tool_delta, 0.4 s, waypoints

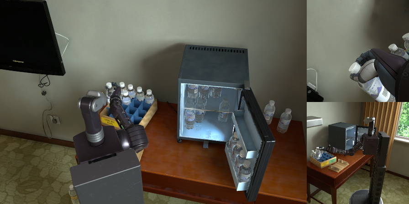R -310 1167 1490, -70 1 71, 71 -4 70, 23, tips 13 19 105, 19 57 105, 5 54 105, -9 36 47, -18 35 43. Base. Camera 1425, -2 66 75, 100 3 0

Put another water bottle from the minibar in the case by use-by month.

R492499499500500500485t503519495i499490498m499492497r500499500l500500500 B500500500
